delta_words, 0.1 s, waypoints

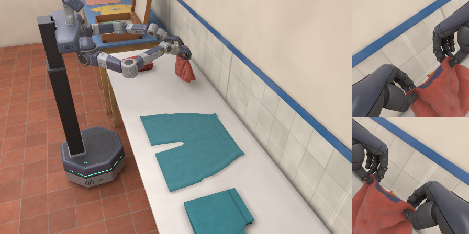R 79 980 1930, 27 90 33, 75 -42 52, 3, tips 16 40 123, 21 58 125, 4 59 125, -13 53 122, -27 55 110. L 39 981 2048, 41 91 -9, -91 41 -6, 3, tips 16 -40 123, 22 -58 126, 4 -58 126, -13 -52 122, -28 -54 109. Base. Camera 1226, 1 62 79, 100 -1 0

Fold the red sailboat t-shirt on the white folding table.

R right 8 down 2 away 3 tipaway 1 tipright 1 close 3t501512496i499493498m501496498r500501500l500500500 L right 8 down 2 away 3 tipright 2 close 3t501487495i499509497m500506498r500500500l500500500 B500500500
